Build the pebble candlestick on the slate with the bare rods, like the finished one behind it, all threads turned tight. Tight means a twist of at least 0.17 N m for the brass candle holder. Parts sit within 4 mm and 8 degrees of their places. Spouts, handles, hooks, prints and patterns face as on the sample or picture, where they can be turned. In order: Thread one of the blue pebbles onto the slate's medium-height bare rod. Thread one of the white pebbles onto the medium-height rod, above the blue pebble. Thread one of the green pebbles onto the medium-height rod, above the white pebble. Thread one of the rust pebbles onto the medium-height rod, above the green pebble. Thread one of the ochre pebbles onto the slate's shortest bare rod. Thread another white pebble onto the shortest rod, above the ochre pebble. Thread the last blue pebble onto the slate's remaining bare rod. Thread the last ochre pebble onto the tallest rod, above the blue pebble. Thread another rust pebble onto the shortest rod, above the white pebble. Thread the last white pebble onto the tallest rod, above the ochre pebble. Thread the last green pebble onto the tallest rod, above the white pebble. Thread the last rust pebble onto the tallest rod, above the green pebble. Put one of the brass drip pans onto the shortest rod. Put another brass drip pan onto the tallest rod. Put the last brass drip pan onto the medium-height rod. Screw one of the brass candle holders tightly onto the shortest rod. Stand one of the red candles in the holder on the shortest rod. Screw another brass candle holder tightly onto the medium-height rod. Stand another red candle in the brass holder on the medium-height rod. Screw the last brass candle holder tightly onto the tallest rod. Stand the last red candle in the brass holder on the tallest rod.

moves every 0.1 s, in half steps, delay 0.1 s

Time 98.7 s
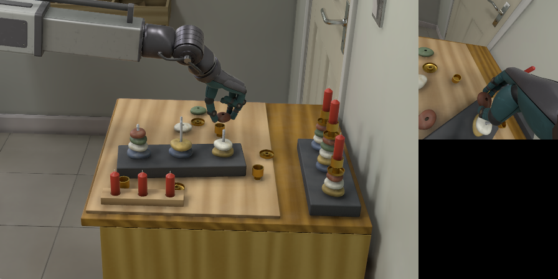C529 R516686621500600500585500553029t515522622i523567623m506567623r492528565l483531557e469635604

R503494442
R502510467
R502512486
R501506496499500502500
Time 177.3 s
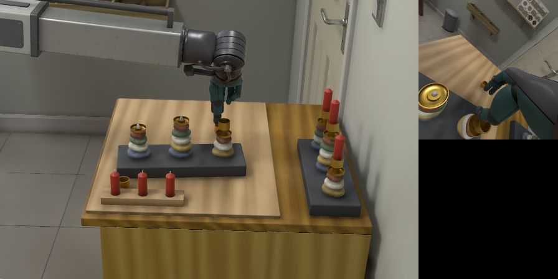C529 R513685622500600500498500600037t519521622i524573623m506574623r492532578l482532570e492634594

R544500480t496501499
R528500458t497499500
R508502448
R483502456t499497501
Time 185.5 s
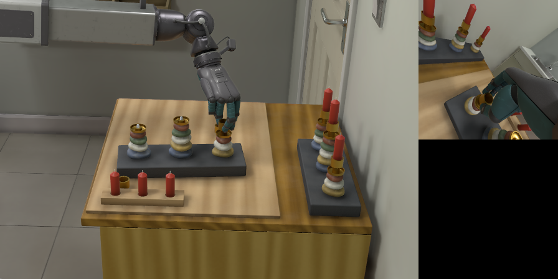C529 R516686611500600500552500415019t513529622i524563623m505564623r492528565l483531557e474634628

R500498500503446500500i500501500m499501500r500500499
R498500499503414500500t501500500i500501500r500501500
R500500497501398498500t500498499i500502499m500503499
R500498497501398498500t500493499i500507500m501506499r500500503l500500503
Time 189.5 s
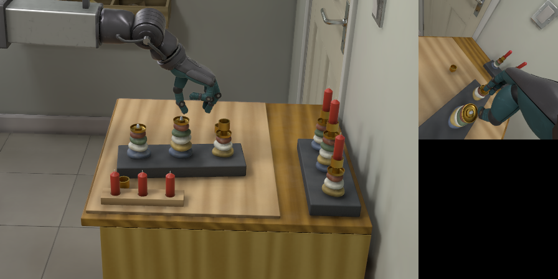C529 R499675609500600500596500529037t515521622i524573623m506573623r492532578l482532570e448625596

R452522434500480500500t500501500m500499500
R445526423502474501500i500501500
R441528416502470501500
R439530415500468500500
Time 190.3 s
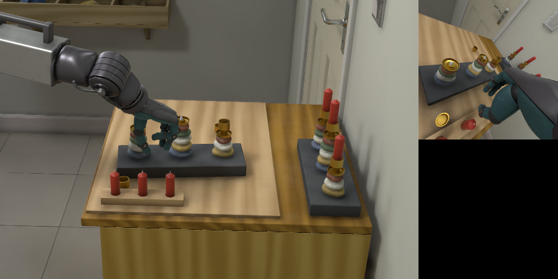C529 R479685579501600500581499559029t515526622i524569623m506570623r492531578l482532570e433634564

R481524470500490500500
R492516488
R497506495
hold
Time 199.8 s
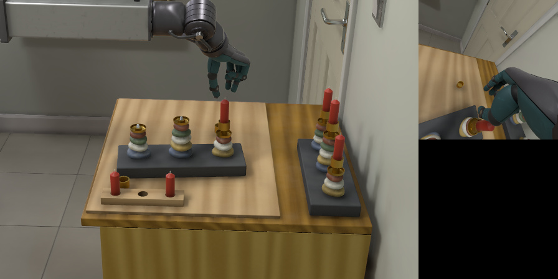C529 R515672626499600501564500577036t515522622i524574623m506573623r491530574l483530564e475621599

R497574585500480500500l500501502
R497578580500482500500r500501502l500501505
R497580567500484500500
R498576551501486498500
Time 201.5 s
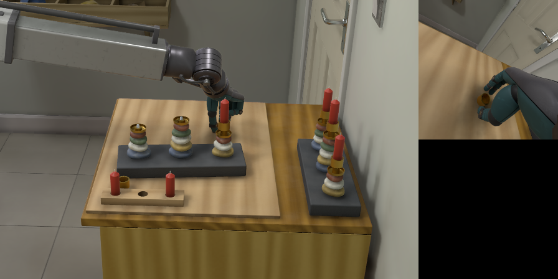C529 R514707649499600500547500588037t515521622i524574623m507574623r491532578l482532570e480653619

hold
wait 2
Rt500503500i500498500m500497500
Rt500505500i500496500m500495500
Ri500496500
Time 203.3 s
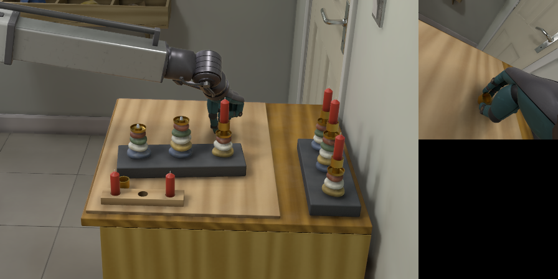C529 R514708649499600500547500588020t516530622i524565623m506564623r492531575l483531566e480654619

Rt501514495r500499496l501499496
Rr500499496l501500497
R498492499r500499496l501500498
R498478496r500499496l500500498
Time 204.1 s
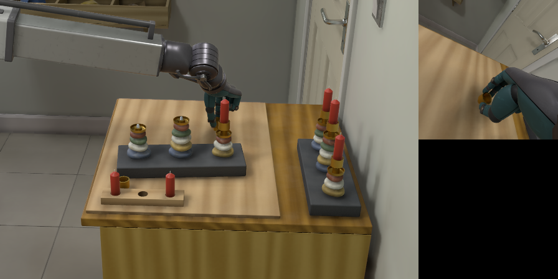C529 R511701646500600500547500588019t516530622i524565622m506564623r492528567l483530558e477648616

R426452433t501519493i499490498m500489496r500500497
R423452430t502520492
R423454430
R422454429
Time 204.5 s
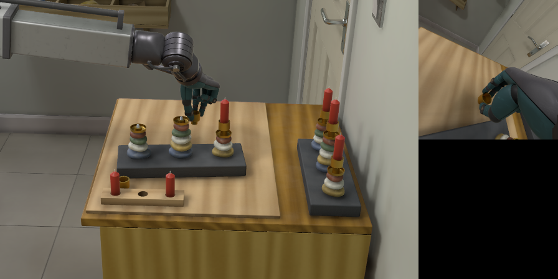C529 R498692634500600500547500588019t515530622i524564623m506564623r492528565l483531557e461638605

R422454429
R422454429
R425458431
R429464435t502519493m499488495l501500500
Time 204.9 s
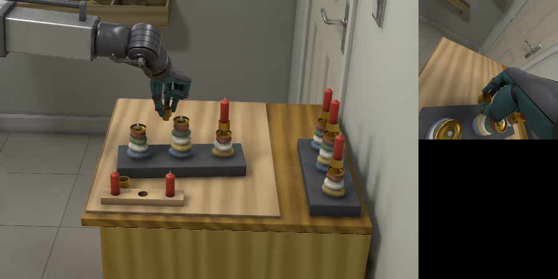C529 R480681618500600500547500588019t515531621i524565623m506564623r492528565l483531557e445630592

R441480446
R461498463
R479508479
hold
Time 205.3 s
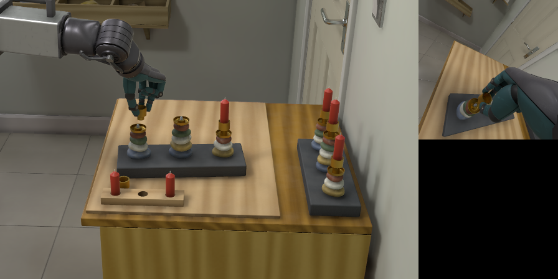C529 R467677607500600500547500588019t516531621i524565623m505564623r492528564l483531556e432626583

hold
Rt500513496i498493498m501491496
R501500498499500502500
hold
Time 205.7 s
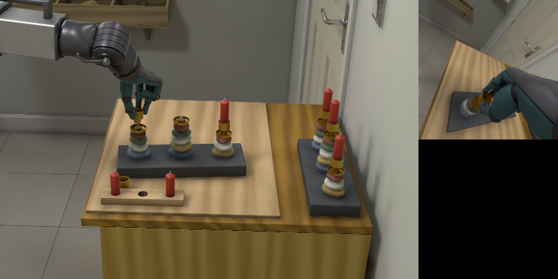C529 R466677606500600500547500588019t516531621i524565623m505564623r492528564l483531556e432627583

Rm499492497
R502500501501500498500
R502504501503500497500
R502508501
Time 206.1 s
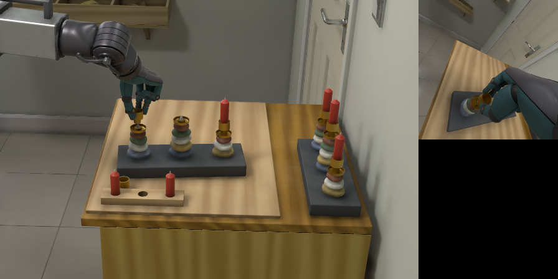C529 R466677606499600500547501588019t515530622i523564623m506564623r492528564l483531556e432627583

R501508498501500498500
R501508498
R500510500
R502508501500522500500
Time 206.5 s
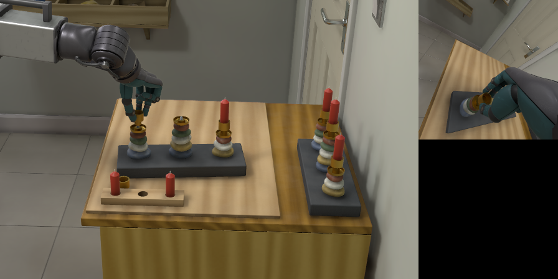C529 R466679606501600501547499588019t515530622i523564623m506564623r492528564l483531556e431628582

R500504500499564502500
R500500500499596502500
R500500500498606499500t502515495m500491497
R500500500498606499500t503517494i499492498m500490496
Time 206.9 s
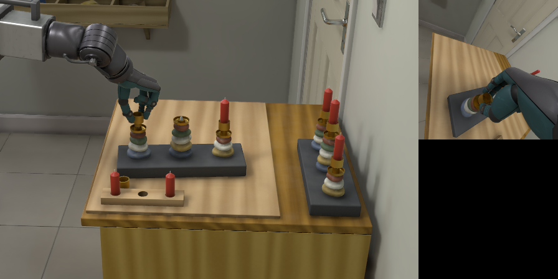C529 R466680606500600500577500564019t514530622i523565623m506564623r492528564l483531556e422629587

R500500500498606499500t503519493i499491498m500489495
R502500501498608499500t502519493i499490498m500488495
R502500501497608500500
R503498500497584497500
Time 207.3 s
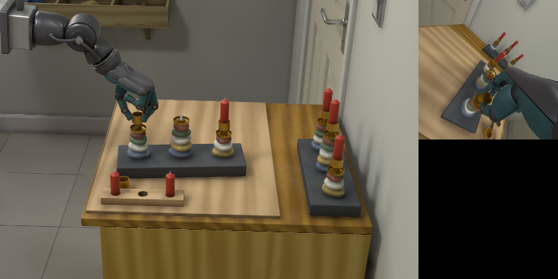C529 R466680606500600500600500493019t515530622i524565623m506564623r492528564l483531556e413629603

R503498500497544497500
hold
R501500498499502502500
Rt504520492
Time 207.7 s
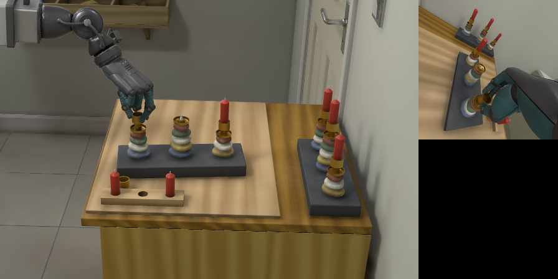C529 R466680606501600500590499456019t514530622i524564623m507564623r492528564l483531556e414629612

hold
hold
hold
R503500500
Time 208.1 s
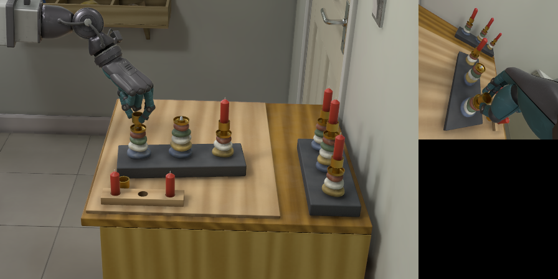C529 R466680606501600499590499456019t515530622i524564623m507564623r492528564l483531556e414629612

Rt502513496i498493498m499491497
Rt502514495
R503500500t502516495m499491496
Rt502514496m500492497
Rt502511497i499495499m500494498
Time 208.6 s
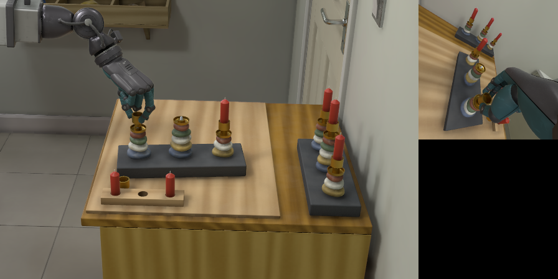C529 R466680606501600499590499456019t515530622i523564623m506563623r492528564l483531556e414629612

R503500500500506500500t501504499i500499500m500498500r500500499
R503500500500510500500t500500499i500501500m500501500r500500501
R503500500500502500500r499500500
R501500498500488500500t501500500i500501500m500501500r500500499
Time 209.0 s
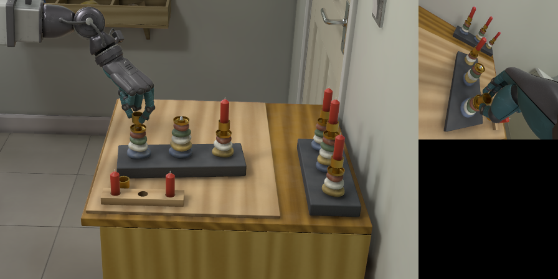C529 R466680606501600499588499453022t515528622i524565623m506564623r492528565l483531556e415629613

R501502498502456501500t501500500i500501500m500501500r500500499
R501502498503424503500t501498500i500503500m500503500
R501500498503408503500t500494500i500507500m500509499r500500503l500500502
R501498498503406500500m500509499l499500508
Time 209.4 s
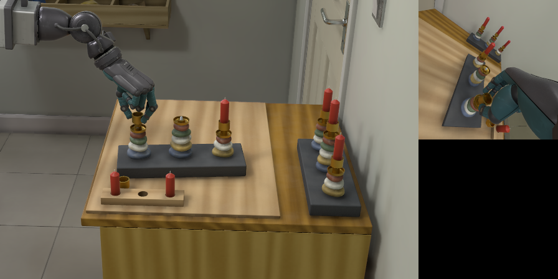C529 R466680606499600499598501480025t516527622i524567623m506567623r492528565l483531556e413629606

R503500497503404500500m500505500r499502508l499500507
R503500497503404500500r499502507l499501509
R503500497503404500500i500501500m501499500r499501505
R501500498503404500500r500501503l500502505
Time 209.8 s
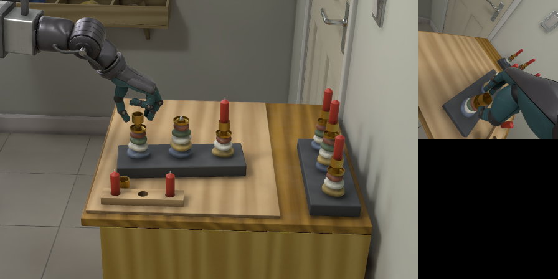C529 R466680606499600499589501546037t515522622i524573623m506574623r492530573l482531564e419629592

R503500500503404500500r500501503l501501502
R503500500503404500500l500501502
R501500498502404501500l500501502
R501500498502412501500
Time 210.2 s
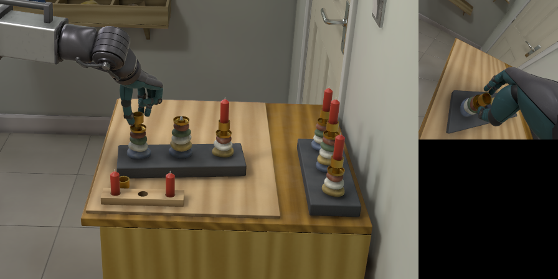C529 R466680606501600499540500592037t515521622i524573623m507574623r492531577l482532569e433629582

R503500500503442503500
hold
hold
R500500500499500502500
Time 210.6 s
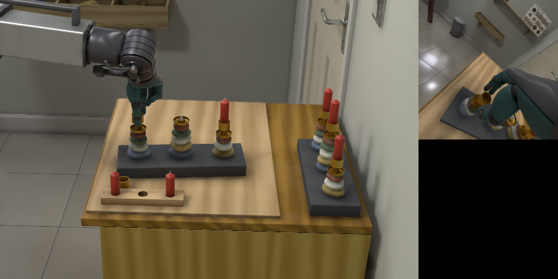C529 R467680606500600501498499600037t515521622i524573623m507574623r492531578l482533570e446629581

R501500498
hold
R500500500
R501500508
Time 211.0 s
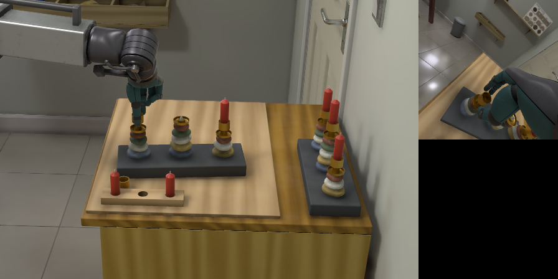C529 R466680606500600500498500600037t515521622i524573623m507574623r492531578l482533570e446629581

R498500517
R484500521
R469500523
R474502536t501504500
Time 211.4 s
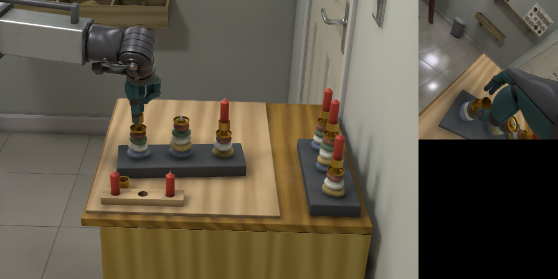C529 R465680609500600500498500600040t514518622i524573623m507574623r492531578l482533570e444629584

R492502549
R517500547t499507499
R536500534t497506499
R546502505
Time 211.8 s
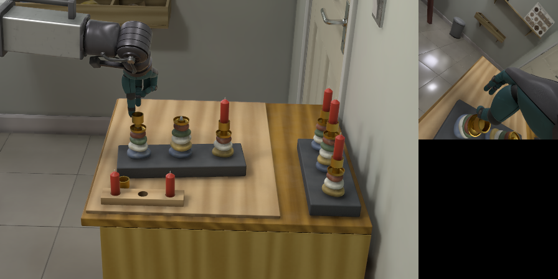C529 R464680618500600500498500600036t517523622i524573623m507574623r492531578l482533570e442629591

R544502480t498500500
R528500458t500498500
R508500448
R484500454
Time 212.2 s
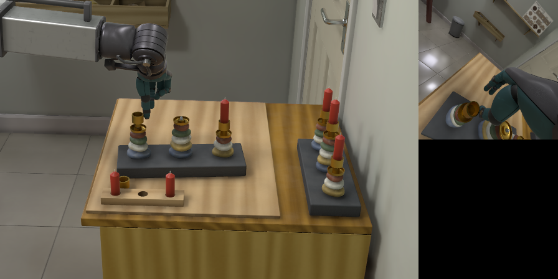C529 R471680614500600500498500600035t514523622i524573623m507574623r492531578l482533570e450629589

R467500465
R457500492
R459500517t503500500
R472500542t503501500
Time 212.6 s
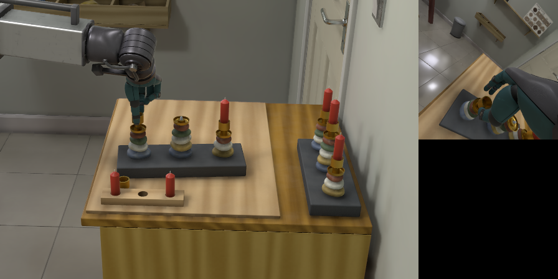C529 R464680609500600500498500600040t513519622i524573623m507574623r492531578l482533570e445629583

R492500552
R519500548t500505500
R538500533t499505500
R547502507t497504500
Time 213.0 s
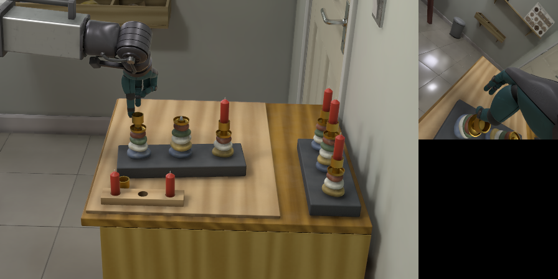C529 R464680618500600500498500600037t519521622i524573623m507574623r492531578l482533570e442629591

R544502480t497501500
R528500458t498499500
R508500448
R484500451t500497500
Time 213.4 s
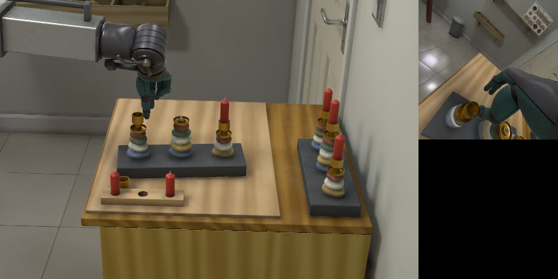C529 R471680614500600500498500600035t515524622i524573623m507574623r492531578l482533570e450629589

R467502465
R456500493
R457500518t503499500
R473500540t503501500
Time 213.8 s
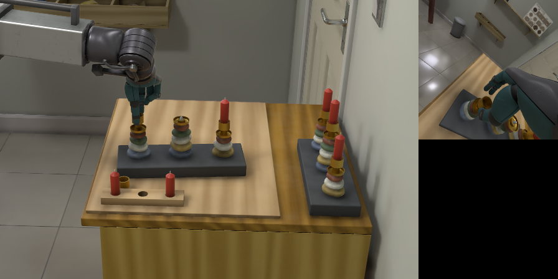C529 R464681609500600500498500600040t513518622i524573623m507574623r492531578l482533570e444630583

R492500552t502504499
R519500548t500505499
R538500533t499505499
R547502504t497503500
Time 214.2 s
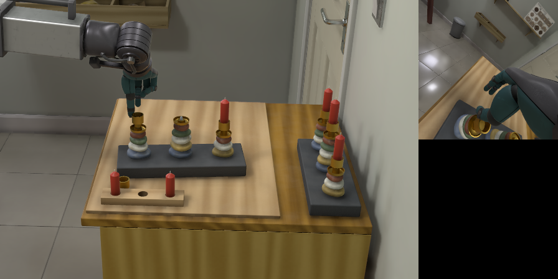C529 R463680617500600500498500600038t518521622i524573623m507574623r492531578l482533570e442629591

R544502480
R528500458t498499500
R509500447
R486500453t500497501
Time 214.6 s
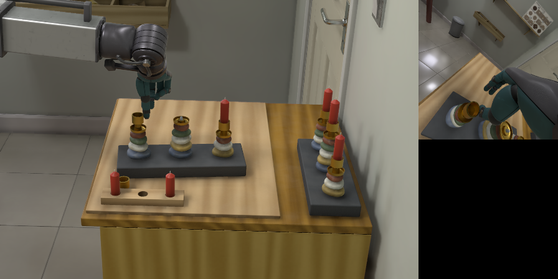C529 R471681614500600500498500600035t515524621i524573623m507574623r492531578l482533570e450630589

R465502467t501497501
R456500493
R459500517
R474500541t502501500
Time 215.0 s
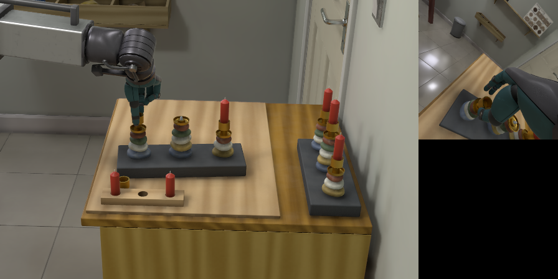C529 R465681608500600500498500600039t514520622i524573623m507574623r492531578l482533570e444630583

R494500553
R519500548t500505499
R538500533t498505499
R546502505t497503499
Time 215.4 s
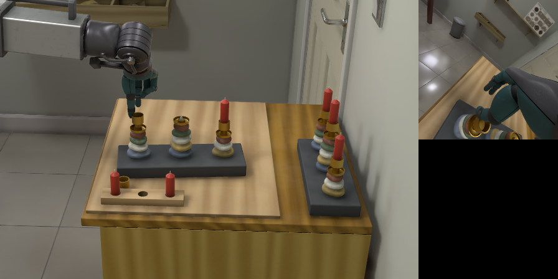C529 R463681617500600500498500600038t518520622i524573623m507574623r492531578l482533570e442629591

R544502480t497501500
R528502458t498499500
R509500447
R484500454t500497500
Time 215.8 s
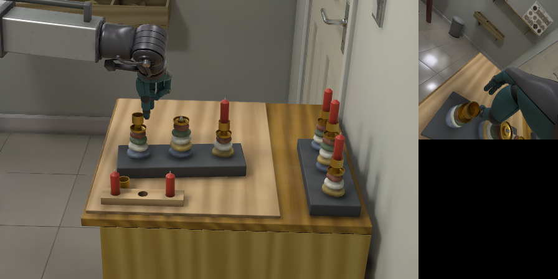C529 R471681614500600500498500600035t514524621i524573623m507574623r492531578l482533570e450630589

R470500468t501497501
R474502478
R490504481
R501502487t502501500
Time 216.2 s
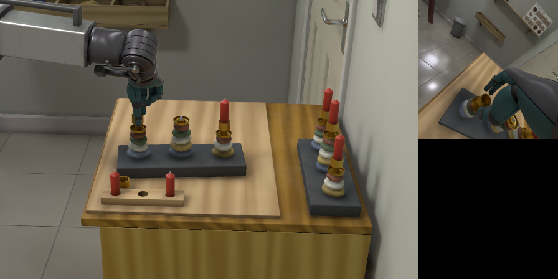C529 R466681607500600500498500600038t514520622i524573623m507574623r492531578l482533570e446630582

Rt501501500
hold
hold
R502498510
R498496517
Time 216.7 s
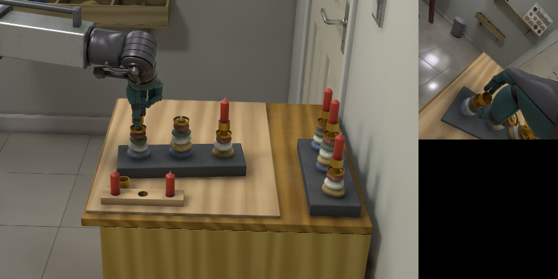C529 R466681606500600500498500600037t515521622i524573623m507574623r492531578l482533570e446630581

R483496522
R469498523
R474500536t501504499
R492500549t500507499
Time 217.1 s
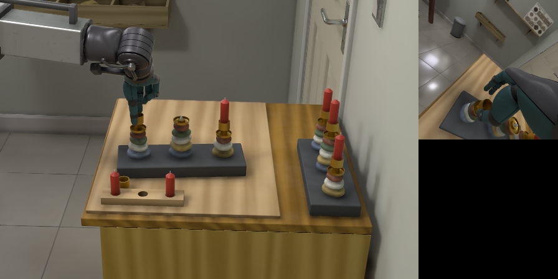C529 R463681610500600500498500600042t515516623i524573623m507574623r492531578l482533570e442629585

R517500547
R538502533t497507498
R546502505t496504499
R543502482t498501499
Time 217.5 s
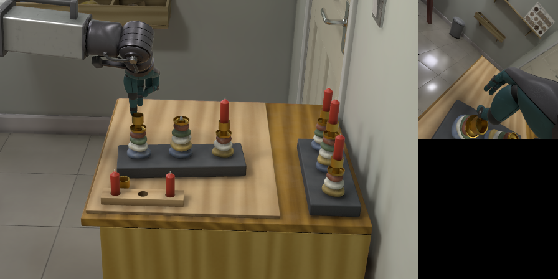C529 R464680618500600500498500600036t518523622i524573623m507574623r492531578l482533570e444629592

R527500460t500498500
R508500448t501497501
R484500454
R467500468
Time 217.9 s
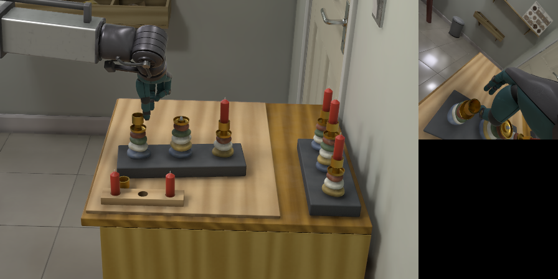C529 R471681612500600500498500600035t514524621i524573623m507574623r492531578l482533570e450630586

R457500494t502498500
R459500517t503500500
R474500539t503502500
R492500552t503505500
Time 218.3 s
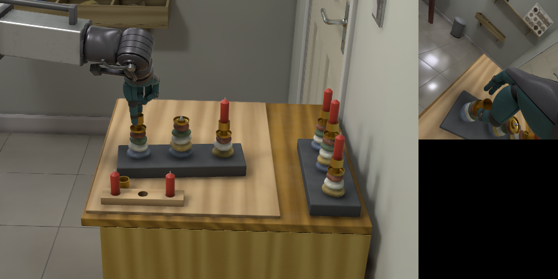C529 R463681610500600500498500600042t514517622i524573623m507574623r492531578l482533570e442630584

R516500549t501507499
R536502534t498507499
R547502507
R544502480t497500500
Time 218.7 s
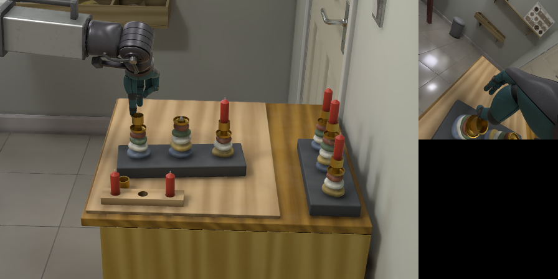C529 R465681619500600500498500600036t518523622i524573623m507574623r492531578l482533570e444630592

R527500460t498498500
R507500450
R484500457
R470500468t501497500
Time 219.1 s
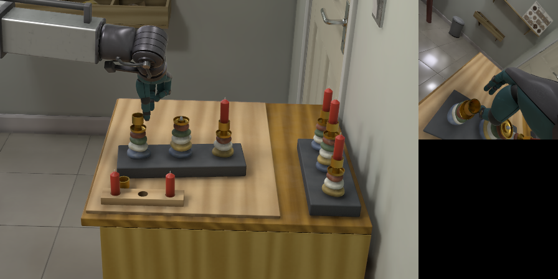C529 R471681614500600500498500600035t514524621i524573623m507574623r492531578l482533570e450630586

R474502478t502497501
R489502479t504499501
R501502487t502501500
hold
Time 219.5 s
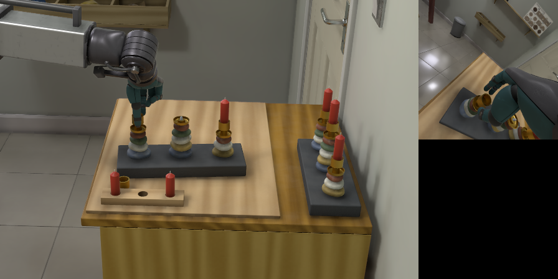C529 R466681607500600500498500600039t515520622i524573623m507574623r492531578l482533570e446630582

Rt500501500
hold
R502500501
R501498508
R498496517
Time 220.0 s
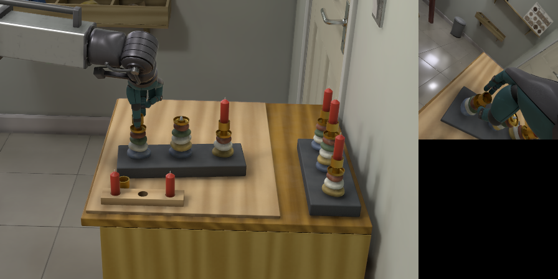C529 R467681606500600500498500600037t516521622i524573623m507574623r492531578l482533570e446630581

R484498521
R470500522
R474500536t501504499
R492500549t501507499
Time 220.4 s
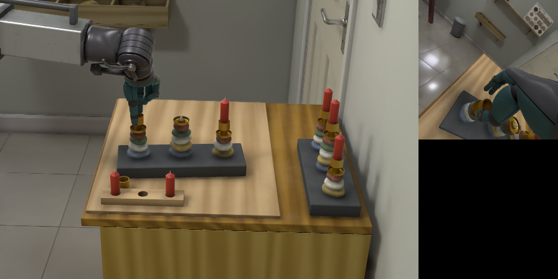C529 R463681610500600500498500600042t514516623i524573623m507574623r492531578l482533570e443630585

R516500549t499508499
R535500533t497508499
R546502505t496505499
R544502480t498500500
